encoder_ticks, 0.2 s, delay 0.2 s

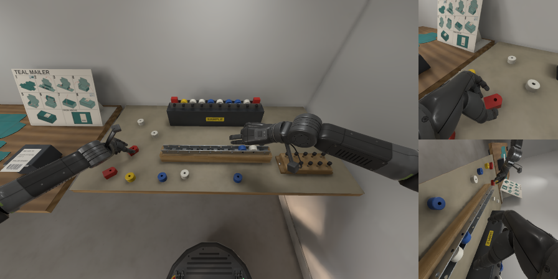R joints 73 60 -79 117 70 -38 -42, 490 -151 149, 63 -1 -78, 1 100 0, 96, tips 15 -10 124, 23 104 125, 6 105 125, -10 40 66, -21 39 60. L joints 42 65 -58 101 24 -52 113, 543 382 41, 41 -33 -85, -63 -78 -1, 31, tips 15 -15 125, 15 -78 126, 6 -43 74, -10 -40 66, -22 -39 60. Torso joints 294. Base. Head 0 45. Camera 92 1 584, 68 0 -73, 0 -100 0
2878,2727,1153,3379,2850,1611,1566,96,15,-10,124,23,104,125,6,105,125,-10,40,66,-21,39,60,2522,2793,1390,3200,2322,1456,3338,31,15,-15,125,15,-78,126,6,-43,74,-10,-40,66,-22,-39,60,294,0,0,2048,2047,2559

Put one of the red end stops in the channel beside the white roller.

2830,2828,1182,3399,2822,1642,1711,57,15,15,124,24,85,126,6,84,125,-10,40,66,-22,39,59,2496,2775,1388,3174,2288,1479,3356,19,15,-23,125,15,-69,126,6,-43,74,-10,-41,66,-21,-39,60,294,0,0,2048,2047,2558
